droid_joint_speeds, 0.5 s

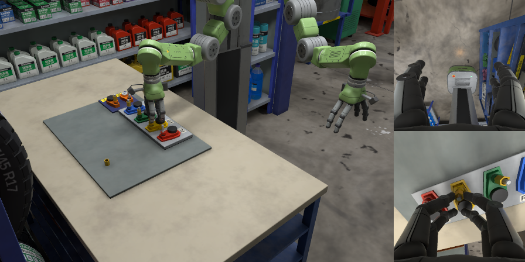R joints 70 -38 85 64 124 143 -115, 201 -518 77, 0 0 -100, -98 19 0, 12, tips 18 -13 146, 18 14 146, -18 11 145, -18 -12 145. L joints -15 43 -7 77 118 150 -137, 601 57 76, 0 0 -100, 0 -100 0, 126, tips 18 74 147, 18 -74 147, -18 -74 147, -18 74 147. Torso joints 751. Base. Camera 1335 -1005 826, -72 42 -55, 51 86 -1

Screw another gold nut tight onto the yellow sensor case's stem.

[-0.04, 0.32, -0.35, 0.13, -0.19, 0.23, 2.03, 1.00, 0.000, 0.013, -0.005, 0.000, -0.019, -0.008, 0.000, -0.017, -0.008, 0.000, 0.017, -0.009, 0.00, 0.00, 0.00, 0.00, 0.01, -0.01, 0.01, 0.00, 0.000, 0.000, 0.000, 0.000, 0.000, 0.000, 0.000, 0.000, 0.000, 0.000, 0.000, 0.000, 0.002, 0.000, 0.000, 0.000]
